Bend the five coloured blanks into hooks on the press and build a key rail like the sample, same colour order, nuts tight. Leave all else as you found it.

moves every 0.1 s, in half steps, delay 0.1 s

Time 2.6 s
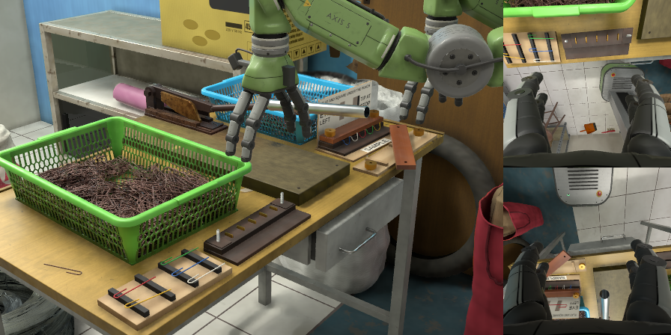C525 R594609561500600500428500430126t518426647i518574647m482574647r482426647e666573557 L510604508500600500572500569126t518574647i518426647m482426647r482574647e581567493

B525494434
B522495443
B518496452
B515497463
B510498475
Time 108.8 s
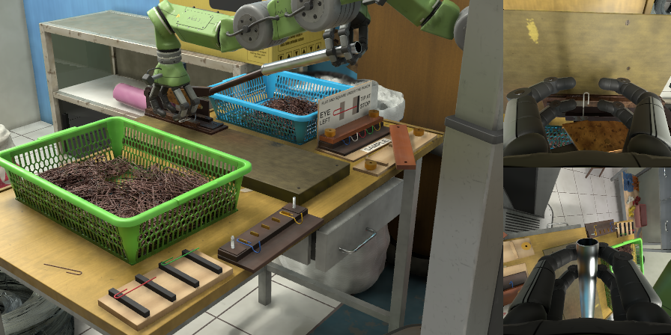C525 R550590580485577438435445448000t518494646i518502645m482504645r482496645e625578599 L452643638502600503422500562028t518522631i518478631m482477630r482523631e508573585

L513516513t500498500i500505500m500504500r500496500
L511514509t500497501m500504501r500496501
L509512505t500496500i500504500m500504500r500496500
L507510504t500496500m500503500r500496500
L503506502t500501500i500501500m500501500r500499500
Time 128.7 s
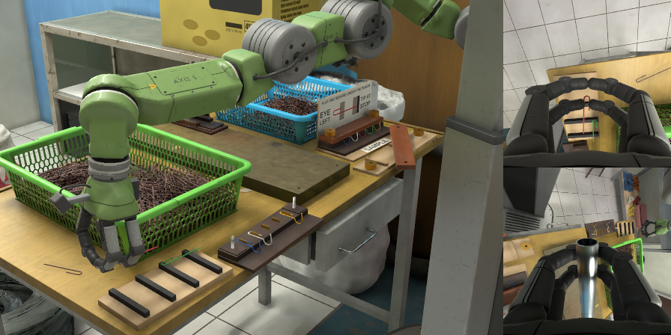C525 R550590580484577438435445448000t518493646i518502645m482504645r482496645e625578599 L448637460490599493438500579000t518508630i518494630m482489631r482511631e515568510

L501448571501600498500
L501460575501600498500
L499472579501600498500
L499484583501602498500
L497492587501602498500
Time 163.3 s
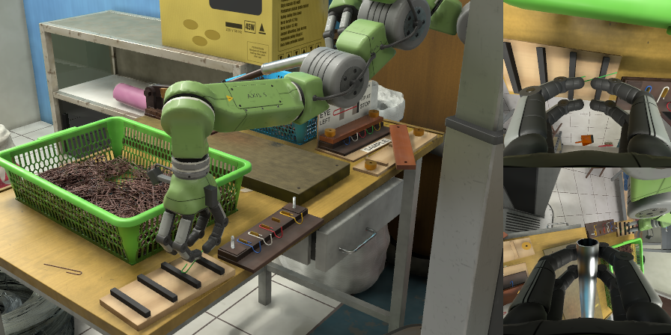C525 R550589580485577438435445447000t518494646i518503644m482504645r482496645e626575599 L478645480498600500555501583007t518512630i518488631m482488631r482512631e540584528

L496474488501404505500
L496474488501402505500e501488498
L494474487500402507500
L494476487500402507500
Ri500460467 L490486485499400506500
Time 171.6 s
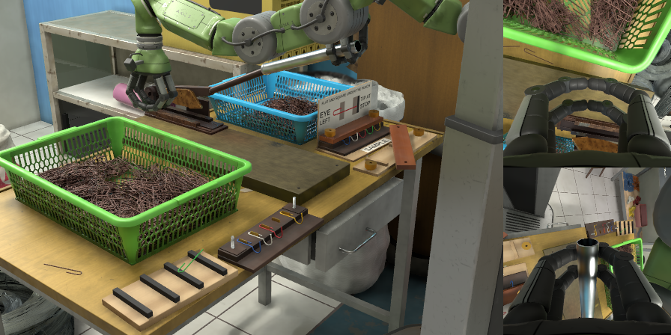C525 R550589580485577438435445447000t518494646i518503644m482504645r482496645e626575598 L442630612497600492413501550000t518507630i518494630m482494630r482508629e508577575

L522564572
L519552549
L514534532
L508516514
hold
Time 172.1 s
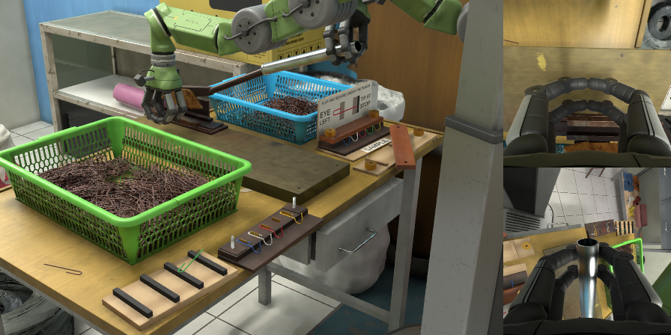C525 R550589580485577438435445447000t518494646i518503644m482504645r482496645e626575598 L446644630496600493422502562000t518507630i518494630m482494630r482508629e507574584

L503500499
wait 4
L502496497
hold
L502496497
hold
hold
L498486487
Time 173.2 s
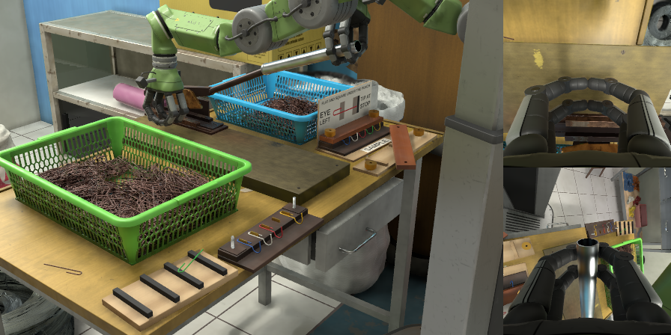C525 R550589580485577438435445447000t518494646i518503644m482504645r482496645e626575598 L446645630496600493422501562000t518507630i518494630m482494630r482508629e508574584

L495472474t500501500i500499500m500499500r500501500
L488454455t500506501i500494501m500494501r500505501
L485438437500496500500t500509501i500491501m500490501r500508501
L485428416500480500500
L489430402500460500500i500495500
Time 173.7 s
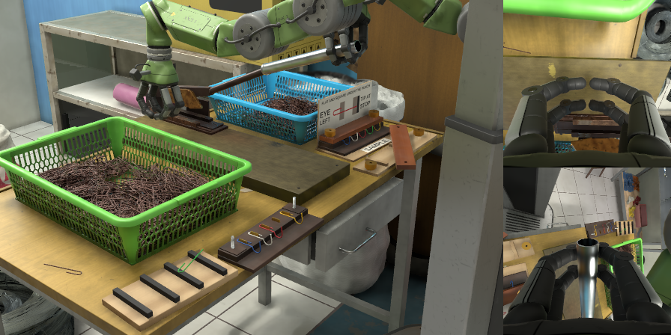C525 R550589580485577438435445447000t518494646i518503644m482504645r482496645e626575598 L444636622496600494421500561007t518512631i518489631m482490630r482512630e508577579

L499452401498432499500
L510476410498412499500
L516494419497402498500
L519498423497400498500
L521498424498400499500
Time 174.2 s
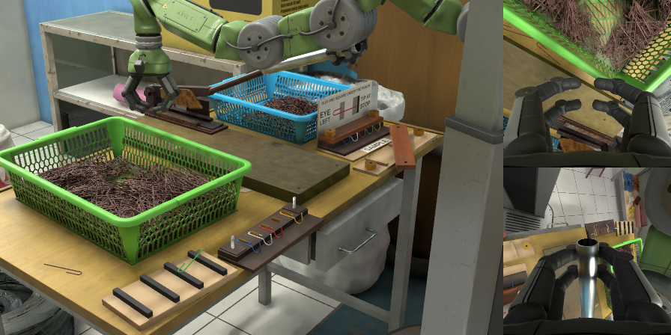C525 R550589580485577438435445447000t518494646i518503644m482504645r482496645e626575598 L444626599499600492400500506016t518516631i518484631m482484631r482516631e511578568

L521498424498400499500
L521498424498400499500
L521498424498400499500
L522498425500400500500
L521496424501400498500
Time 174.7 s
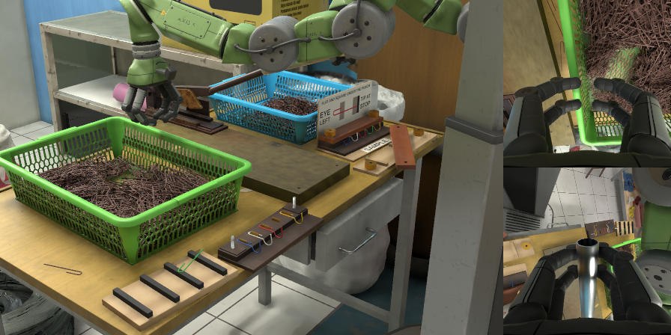C525 R550589580485577438435445447000t518494646i518503644m482504645r482496645e626575598 L449626580506600494433500426016t518516631i518484631m482484631r482516631e517576557

L521496424499402497500e522494464
L521498424499402497500
L521498424498402499500
L521498424498400499500
L521496424500400500500
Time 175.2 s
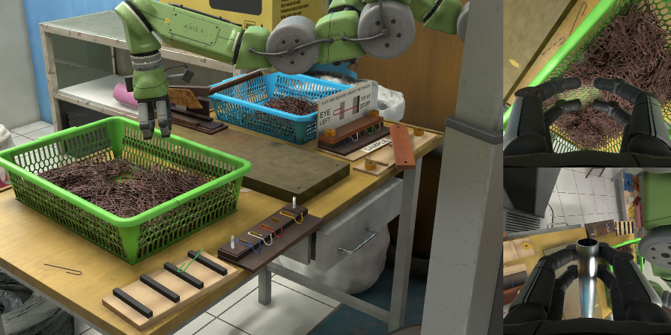C525 R550589580485577438435445447000t518494646i518503644m482504645r482496645e626575598 L454626560509600502516501401016t518516631i518484631m482484631r482516631e524574547

L521498424500402500500
L522498425499402497500
Re497496501 L522498425499402497500e527506479
L521496424500402500500e529512480
Re497494501 L522498425500402500500e529516483
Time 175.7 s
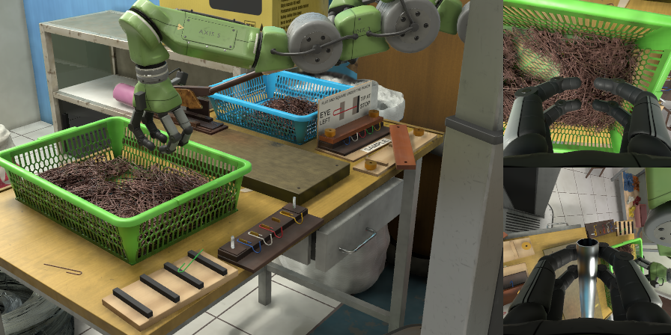C525 R550589580485577438435445447000t518494646i518503644m482504645r482496645e626575598 L459625541505599509587500450016t518516631i518484631m482484631r482516631e532572540

L522496425500400500500
L522498425498400499500
L521496424500402500500
L522498425500402500500
L521498426500402500500
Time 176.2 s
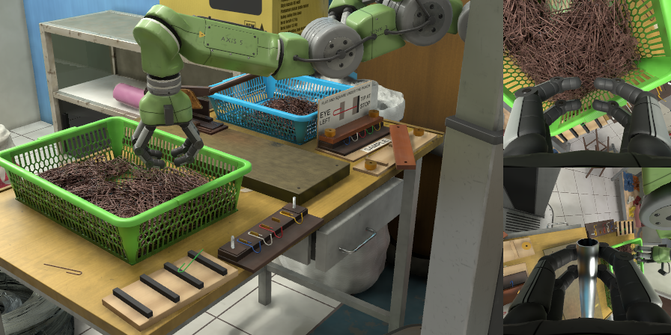C525 R550589580485577438435445447000t518494646i518503644m482504645r482496645e626574598 L464625522496599510593500536016t518516631i518484631m482484631r482516631e539573537

L521498426500402500500
L521498426500402500500
L521498426500402500500
L519500427498402499500
L519504427498402499500
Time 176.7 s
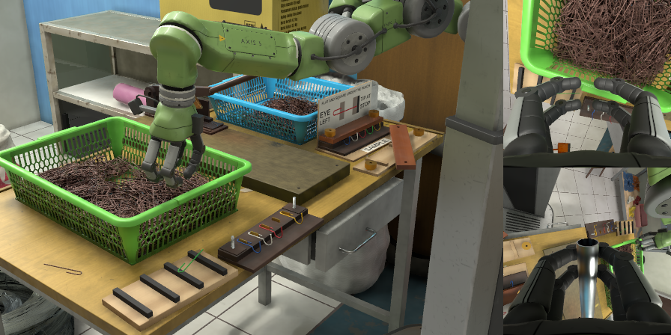C525 R550589580485577438435445447000t518494646i518503644m482504645r482496645e626574598 L469625503490599504531499595016t518516631i518484631m482484631r482516631e543571535

L515512429499402502500
L511520432499400502500
L506530436497402501500
L502536438497404501500
L501538444497412501500
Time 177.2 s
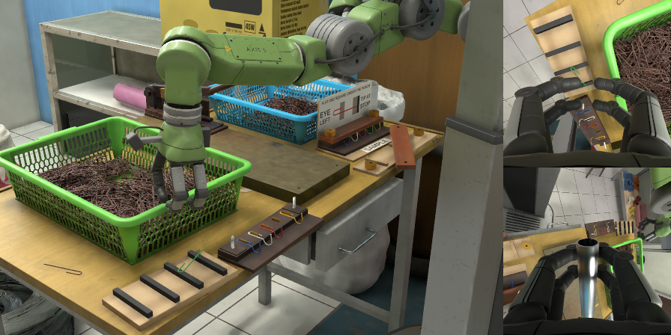C525 R550589580485577438435445447000t518494646i518503644m482504645r482496645e626574598 L472629484491599495446499584016t518516631i518484631m482484631r482516631e541570531

L501532452499424502500
L500524465499444502500
L500516477500462500500
L500508488498482499500
hold
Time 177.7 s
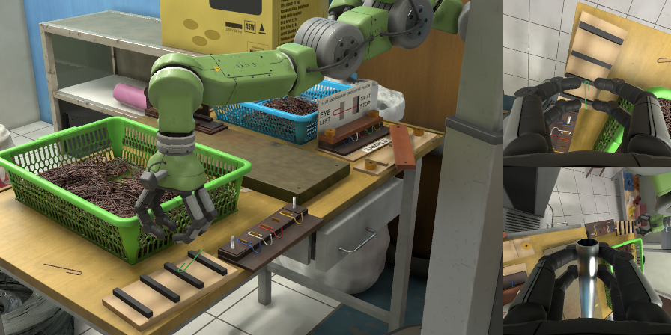C525 R550589580485577438435445447000t518494646i518503644m482504645r482496645e626574598 L472636473495599490408499539016t518516631i518484631m482484631r482516631e536571526

L502498501499500502500
L502498501
hold
hold
hold
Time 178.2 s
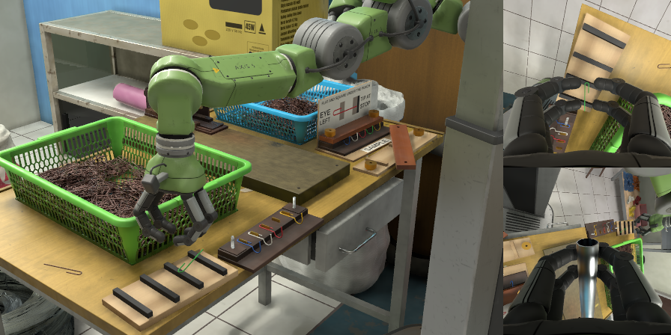C525 R550589580485577438435445447000t518494646i518503644m482504645r482496645e626574598 L472637473495599489407499537016t518516631i518484631m482484631r482516631e536571526

hold
L502500501
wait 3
L502512501504500498500t500498500i500501500m500501500r500498500
L503528507508500495500
L504548509510500495500r500499500
L505560510512498496500i500501500
L505558508509498496500
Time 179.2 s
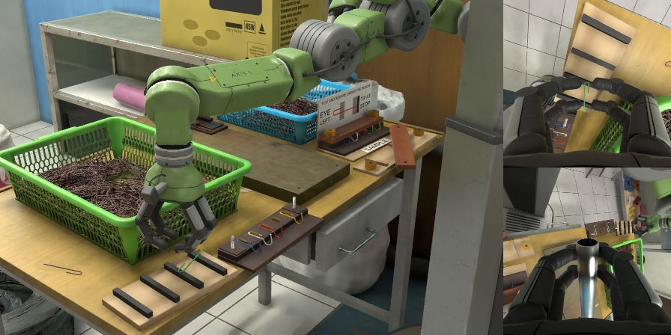C525 R550589580485577438435445447000t518494646i518503644m482504645r482496645e626574598 L472642475498600494407500537013t518514631i518485631m482485631r482514630e535572525

L503548502505500499500
L502536501
L503526499
L501512498
hold
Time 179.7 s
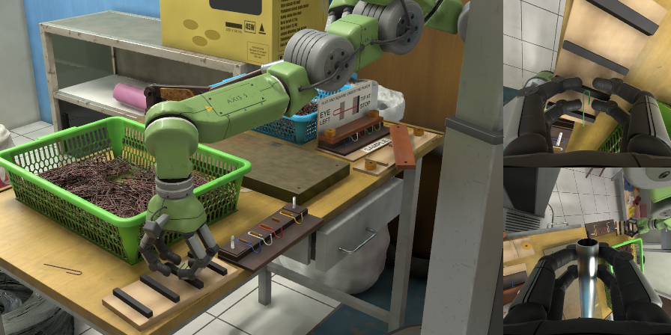C525 R550589580485577438435445447000t518494646i518503644m482504645r482496645e626574598 L473654476500600499407500536013t518514631i518486631m482485631r482515630e532575523

hold
Lt500497500i500503500m500503500r500498501
Lt500495500i500505500m500505500r500496501
Li500505500m500505500r500496501
Lt500496500i500505500m500505500r500495500
Lt500496500i500505500m500505500r500495500
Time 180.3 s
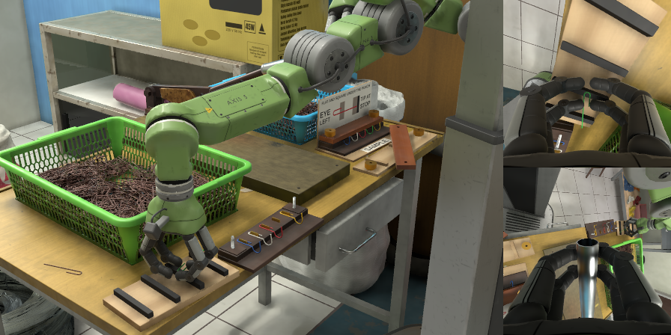C525 R550589580485577438435445447000t518494646i518503644m482504645r482496645e626574598 L473654476499600498407500536004t518510631i518489631m482489631r482511630e532575522

Lt500496500i500505500m500500499r500500499
Lt500498499i500501500m500501499r500499499
Lt500500498i500503498m500505497r500495497
Lt500500498r500495498
Li500502498
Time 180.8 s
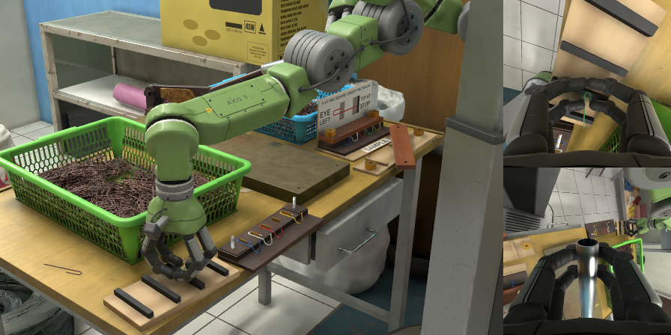C525 R550589580485577438435445447000t518494646i518503644m482504645r482496645e626574598 L473654476499600499407500536000t518507631i518493631m482490631r482511630e532575522

Lm500504498
Le498490499
L502490501
L502478501
L503470499
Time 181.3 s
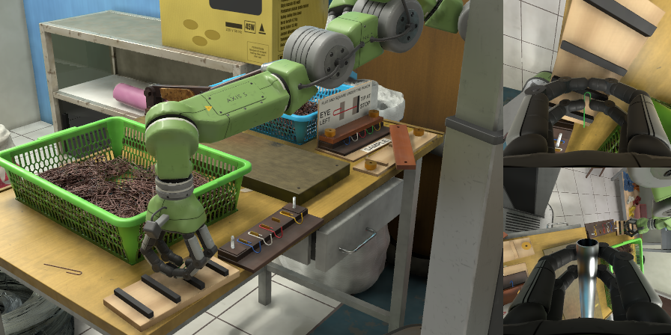C525 R550589580485577438435445447000t518494646i518502644m482504645r482496645e626574598 L473653476500600499407500536000t518507630i518494630m482490631r482511631e532574522

L501470498
L503482499
hold
hold
hold
L501482498
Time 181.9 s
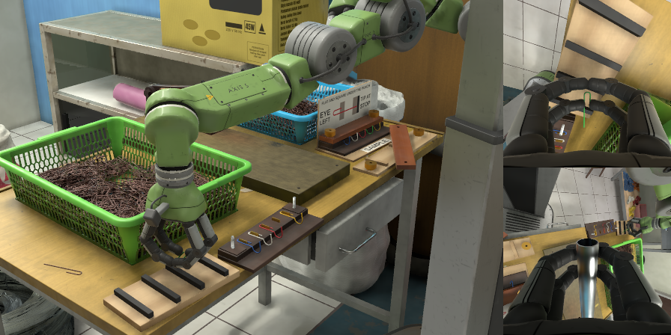C525 R550589580485577438435445447000t518494646i518503644m482504645r482496645e626574598 L473649476499600498407500536000t518507630i518494630m482490631r482511631e533572523

L502464501500502500500
L501444510500516500500e508488510
L503434523500534500500
L501436538500562500500
L501448552501584498500
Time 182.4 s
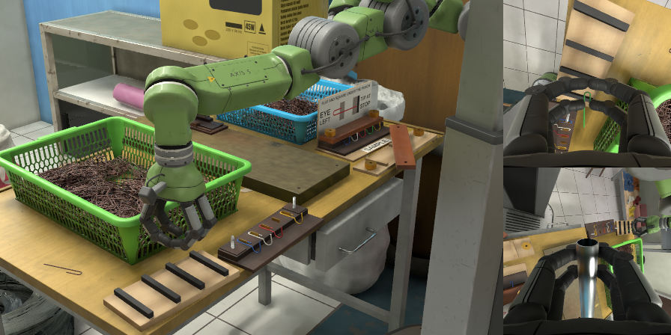C525 R550589580485577438435445447000t518494646i518502644m482504645r482496645e626574598 L473639478499600498412500547000t518507630i518494630m482490631r482511631e535570525

L501456559501596498500
L500460561501598498500
L495468562501598498500
L491476565503598499500
L487486567503600499500
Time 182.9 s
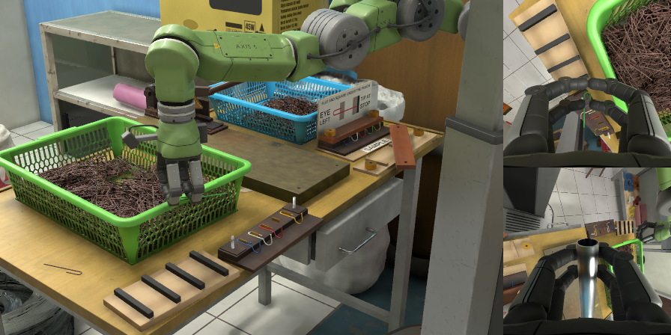C525 R550589580485577438435445447000t518494646i518503644m482504645r482496645e626574598 L472627493499600498473501596000t518507630i518494630m482490631r482511631e540568532

L486492569502598501500
L485498571502596501500
L483500571501598498500
L481502570501598498500
L481500570502598501500
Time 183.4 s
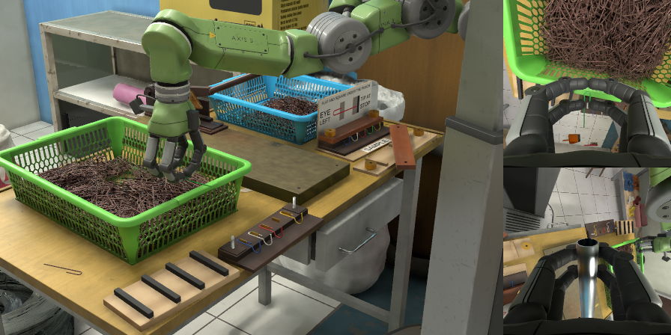C525 R550589580485577438435445447000t518494646i518503644m482504645r482496645e626574598 L468626511498600500557501582000t518507630i518494630m482490631r482511631e541571536

L483500571502596501500
L483500571501596498500
L481498570501598498500
L482500569503598499500
L484500570502598501500
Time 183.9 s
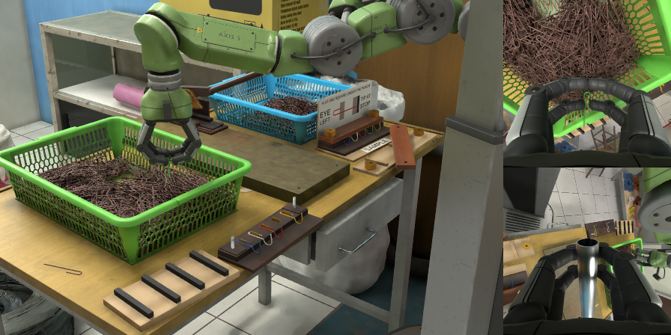C525 R550589580485577438435445447000t518494646i518503644m482504645r482496645e626574598 L463626530500600501600500509000t518507630i518494630m482490631r482511631e539573539

L484500570502596501500
L483500571502596501500
L481498570502598501500
L481498570500598500500
L483498571501598498500
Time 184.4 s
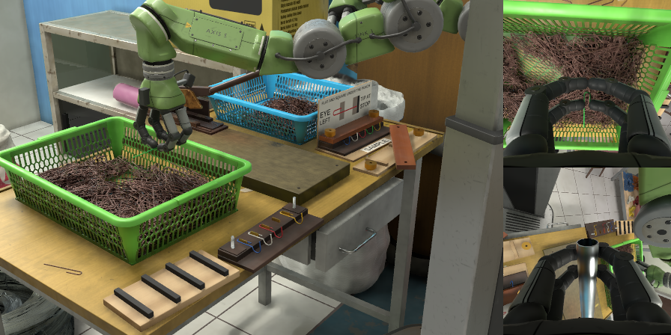C525 R550589580485577438435445447000t518494646i518503644m482504645r482496645e626574598 L458626548501600501571500429000t518507630i518494630m482490631r482511631e533575543

L484500570501596498500
L484500570502596501500
L484498570502596501500
L483498571502598501500
L481498570502598501500
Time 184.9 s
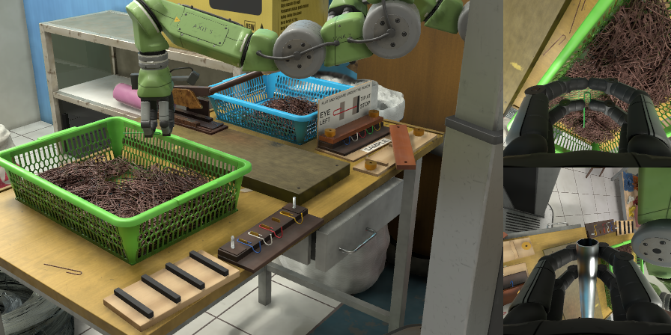C525 R550589580485577438435445447000t518494646i518503644m482504645r482496645e626574598 L453626567502600499491500400000t518507630i518494630m482490631r482511631e526577550

L481500570502598501500
L484498570502596501500
L484498570502598501500
L483498571500598500500
L483498571500596500500
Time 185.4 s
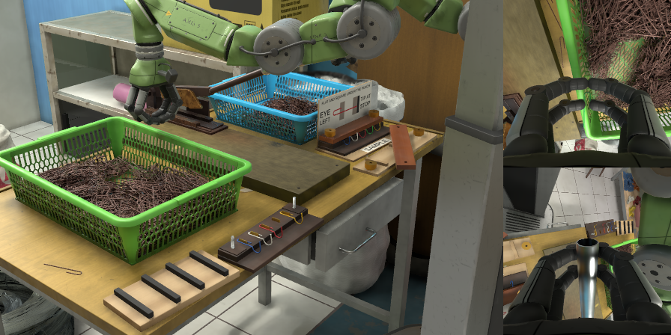C525 R550589580485577438435445447000t518494646i518503644m482504645r482496645e626574598 L448627586502600498418500443000t518507630i518494630m482490631r482511631e518577558

L483498571502596501500
L484500570502598501500
L485504575502598501500
L489510580502594501500
L502532590502574501500
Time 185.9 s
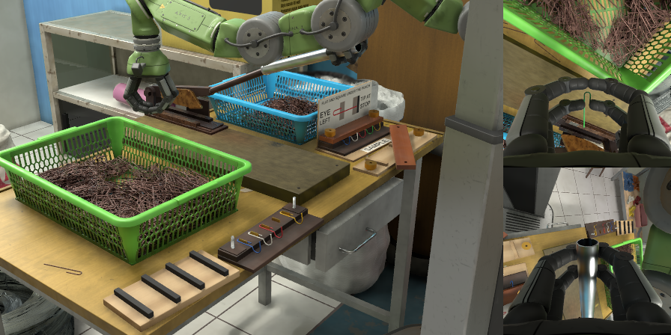C525 R550589580485577438435445447000t518494646i518502644m482504645r482496645e626574598 L443627605500600497403501526000t518507630i518494630m482490631r482511631e510576569

L515556595502552501500
L524566587502526501500
L526562569
L522548548501500503500
L516532531
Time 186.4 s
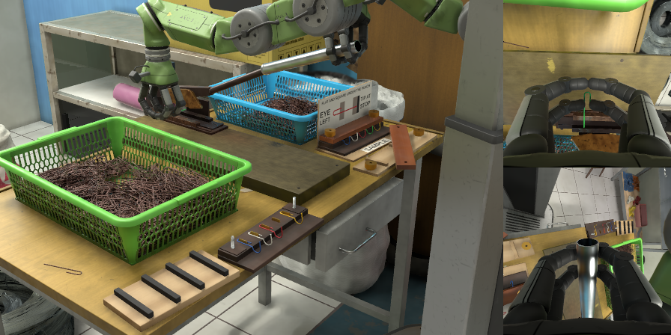C525 R550589580485577438435445447000t518494646i518503644m482504645r482496645e626574598 L446640627500600498422502562000t518507630i518494630m482490631r482511631e507574581

L510516515
hold
hold
hold
hold
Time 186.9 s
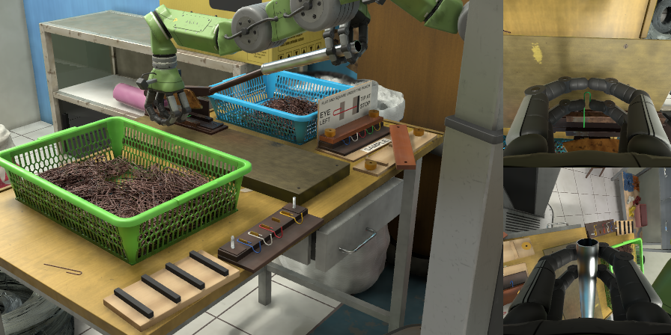C525 R550589580485577438435445447000t518494646i518503644m482504645r482496645e626574598 L448645631499600498422501562000t518507630i518494630m482490631r482511631e507573584

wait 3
L510498506502500501500
L517502518
L524504526
L526504530
L523504523
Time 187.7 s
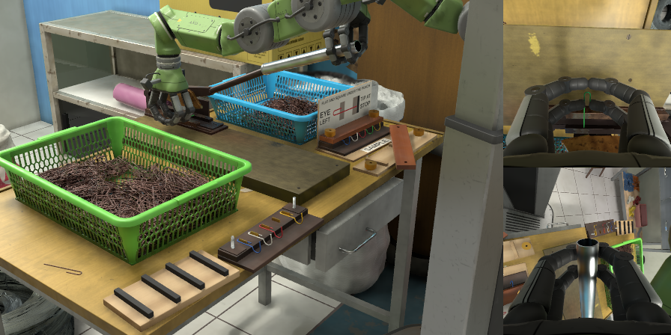C525 R550589580485577438435445447000t518494646i518503644m482504645r482496645e626574598 L450646635499600498421500562000t518507630i518494630m482490631r482511631e509574585

L517502515
L511502509
L509502508
hold
L503496502
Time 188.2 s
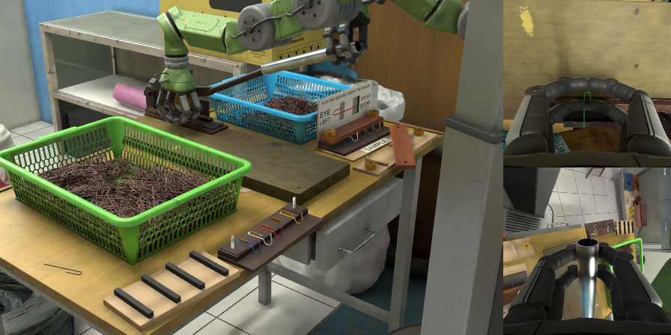C525 R550589580485577438435445447000t518494646i518503644m482504645r482496645e626574598 L454647639499600498421500562000t518507630i518494630m482490631r482511631e510573587

hold
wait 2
Lm500504498r500496498
Lt500503500i500497500m500500499r500500499
Lt500508501i500491501m500495500r500505500
Lt500510501i500489501m500492500r500507500
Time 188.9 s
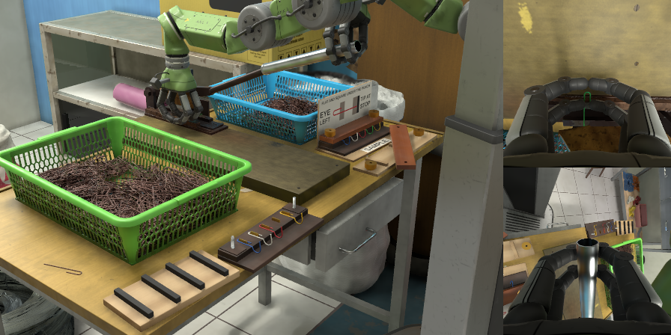C525 R550589580485577438435445447000t518494646i518503644m482504645r482496645e626574598 L454647640499600498421500562001t518509630i518493630m482490630r482511630e510573587

hold
Li500495500
hold
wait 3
R503494499
hold
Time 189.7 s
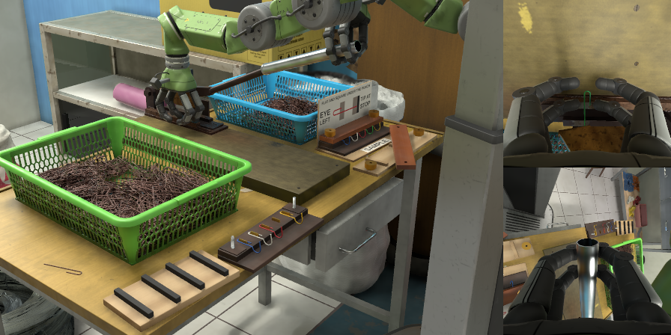C525 R550589580485577438435445447000t518494646i518503644m482504645r482496645e626574598 L454647640499600498421500562020t518518631i518482630m482482631r482518631e510573587

hold
hold
R502500497t500525485i500469479m500468478r500531479 L494496487t500503500i500497500m500497500r500503500
Rt500508496i500490495m500489495r500510495 L486492473t500508500i500491500m500492500r500509500
Rt500499500i500501500m500501500r500499500 L482480456502492501500t500510500i500489500m500490500r500511500
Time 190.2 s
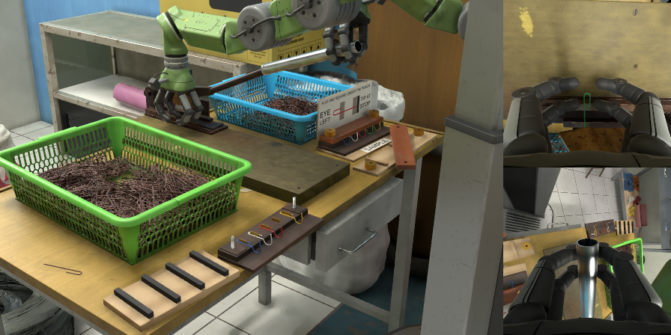C525 R550589580485577438435445447000t518493647i518503645m482504646r482496645e627574598 L453647638499600498422500562023t518520631i518481630m482481631r482519631e510573587

R501498498t500498500i500502500m500502500r500498500 L488466443502480501500i500492500m500492500r500508500
R505510496504500500500t500498499i500503499m500502499r500498499 L512444449500462500500
R506522494510498499500i500502500m500502499e499516497 L539428458501446498500e515508483
R511538493515496498500t500503498m500501500r500501499 L554420465501440498500
R513550494518496497500r500503499 L557420464501438498500
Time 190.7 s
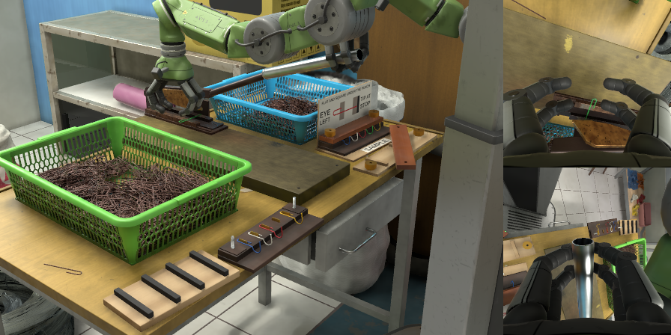C525 R551593579485580441436447445004t518486647i518506645m482508645r482490646e627576598 L455634627499600500407499536041t518529631i518471631m482471631r482529631e514578578

R516558493520496498500t500505498m500498499 L562428467499438497500
R514558492522496499500t500510496i500493497m500491496r500509496 L568436473498438496500
R514560492523496497500t500514494i500487494m500485493r500515493 L579454482494438494500
R513556494520496498500t500512495i500489495m500488495r500513494 L588470490491438492500
R510546495517498499500t500510496i500492497m500490496r500511495 L595482494489440491500
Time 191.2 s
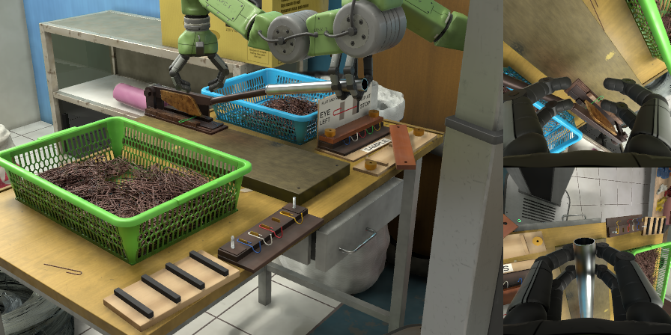C525 R554609577489589456437459434000t518490646i518502643m482504644r482493645e631582595 L472619620500600499402500482041t518529631i518471631m482471631r482529631e526575571

R509536496513498498500t500507497i500495498m500493497r500508496 L596486495490440489500
R507524497510498499500t500505498i500497499m500495498r500506498 L598486496490438489500
R507522497507498500500t500499501i500508503m500506502r500497502 L597488494490438489500
R502522492 L599502487490444489500e542488474
R502526489i500506502r500498501e505506499 L597522482492452490500e544516466
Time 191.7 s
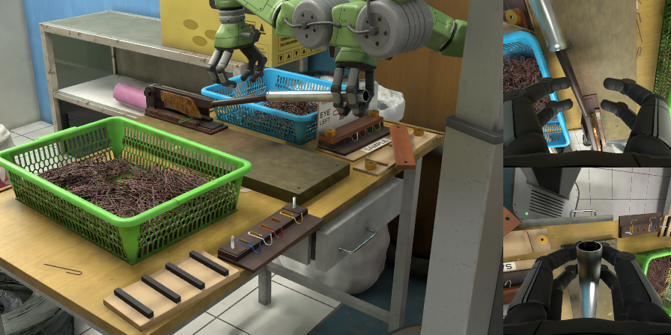C525 R555617577490593464438466429000t518490646i518506645m482507645r482492646e634585594 L496615618510599493425503434041t518529631i518471631m482471631r482529631e538567565

R499532486m500502501 L587552473494470494500
R498534485 L573572465
R496534484 L561580462499496497500
R497526486 L549568466
R500514493500502500500 L536550475500500500500
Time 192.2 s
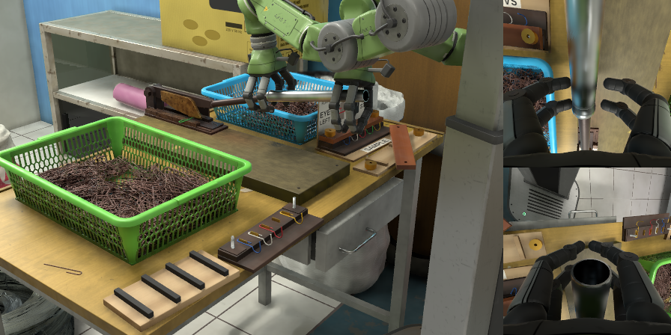C525 R554626573490593464438466429004t518490647i518510647m482510647r482490647e635587594 L515630610514599493439503421041t518529631i518471631m482471631r482529631e550576554

L525534482
Re502498501 L513518489e510518487
hold
L503500499
hold
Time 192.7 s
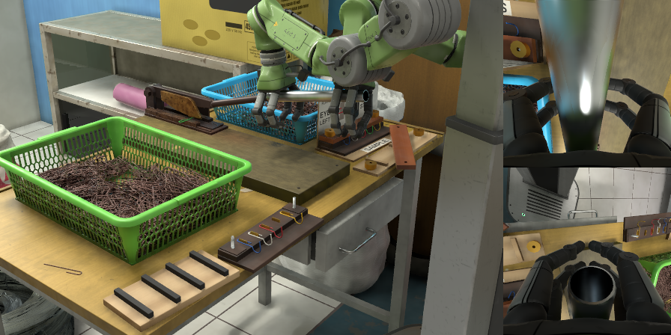C525 R554627573490593464438466430004t518490647i518510647m482510647r482490647e635588594 L519636607514599493438503421041t518529631i518471631m482471631r482529631e554581548

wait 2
R501510498e503492499 L503506499502500501500t500491500i500506500m500506500r500494500
R502518497 L503516499t500486500i500511500m500512500r500488500
R502524497502498501500 L501520498t500487500i500512500m500512500r500488500
R503530495502498501500 L501522498501500503500i500512500m500513500r500487500
R503532495 L501522498t500496500i500505500m500506500r500494500
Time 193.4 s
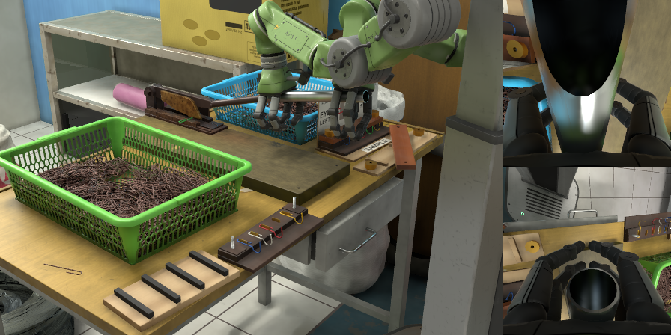C525 R554629573490593464438466429004t518490647i518510647m482510647r482490647e636587594 L520639607513599493438503421020t518516631i518480631m482481631r482520631e554582548

R503538495502500501500 L501526498502500501500t500496500i500505500m500505500r500495500
R503542495 L502530497t500504499i500503499m500503498r500497498
R504548493 L503536495t500502498i500508497m500507497r500493497
R504554493 L503542495497500501500t500501500i500501500m500501500r500499500
R502558492503500499500 L503546495t500497499i500502499m500502499r500498499
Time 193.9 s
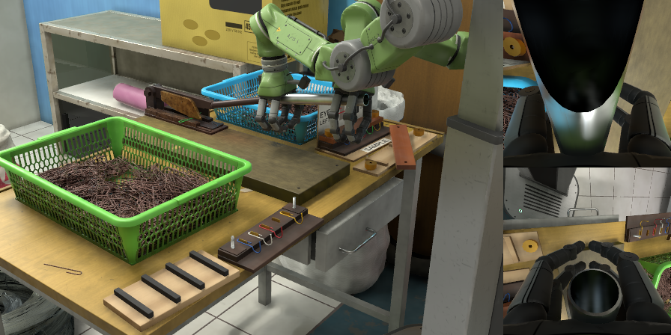C525 R554630573488593465439465429004t518490647i518510647m482510647r482490647e636588594 L519640608512599496438504422010t518515630i518489630m482490630r482510630e554584547

R502560492 L503548495497498501500t500498501i500498502m500498502r500502502
R502560492 L503550495t500499500i500501500m500501500r500499500
R501558491503502499500 L503550495t500497499i500504498m500503498r500497498
R500554493 L501550494496500500500t500498500i500499500m500499500r500501500
R500552493 L503548495496500500500i500498501
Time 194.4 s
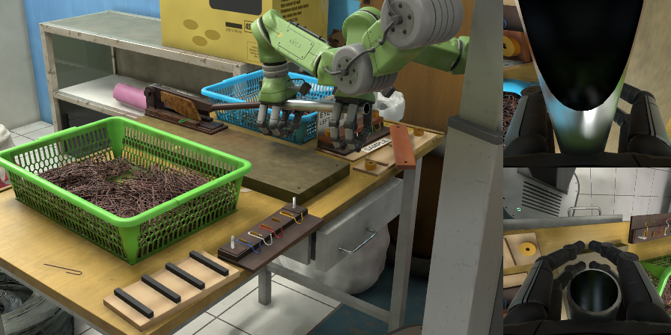C525 R554635572486593466440465428004t518490647i518510647m482510647r482490647e637590594 L520644608511599498438505421005t518512630i518491630m482491630r482509630e555586546

R500550493 L501546494t500500501
L501544494
hold
hold
R501536494t500505500i500495500m500495500r500505500 L503532495t500505500i500494500m500494500r500506500
